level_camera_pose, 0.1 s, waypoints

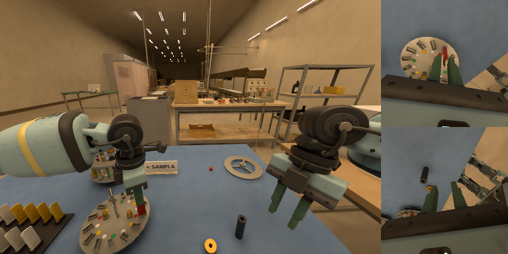R 204 278 194, -24 96 -13, 53 1 -85, 28. L -149 321 273, 0 100 -1, 47 -1 -88, 14. Base. Camera 433, 0 35 94, 100 0 0
R551570299476596487553501415028 L463580318500600499547499412014 B500500500

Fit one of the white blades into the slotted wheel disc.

R551569298477596486552500415028 L463574318500600500547500412014 B501500500
